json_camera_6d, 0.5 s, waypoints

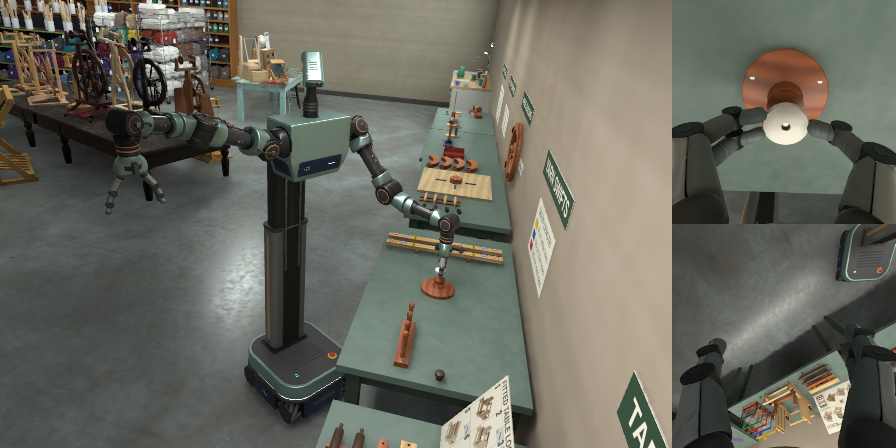R -576 -59 1378, -5 90 43, 75 -25 62, 126, tips 0 -75 146, 12 74 147, -12 74 147. L 460 207 2097, -5 90 43, -25 41 -88, 41, tips 0 32 130, 12 -25 131, -12 -26 131. Base. Camera 1170, 5 -90 -43
{"right": {"position": [-0.576, -0.059, 1.378], "rotation": [-0.664, -0.357, 0.657, 0.745, -0.254, 0.616], "gripper": 0.126, "thumb": [0.000, -0.075, 0.146], "index": [0.012, 0.074, 0.147], "middle": [-0.012, 0.074, 0.147]}, "left": {"position": [0.460, 0.207, 2.097], "rotation": [0.965, 0.158, -0.207, -0.255, 0.409, -0.876], "gripper": 0.041, "thumb": [0.000, 0.032, 0.130], "index": [0.012, -0.025, 0.131], "middle": [-0.012, -0.026, 0.131]}, "base": [0.000, 0.000, 0.000]}

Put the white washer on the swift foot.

{"right": {"position": [-0.576, -0.059, 1.378], "rotation": [-0.664, -0.356, 0.657, 0.746, -0.253, 0.617], "gripper": 0.126, "thumb": [0.000, -0.075, 0.146], "index": [0.012, 0.074, 0.147], "middle": [-0.012, 0.074, 0.147]}, "left": {"position": [0.460, 0.211, 2.099], "rotation": [0.965, 0.158, -0.208, -0.255, 0.408, -0.876], "gripper": 0.026, "thumb": [0.000, 0.029, 0.129], "index": [0.012, -0.022, 0.130], "middle": [-0.012, -0.024, 0.130]}, "base": [0.000, 0.000, -0.001]}
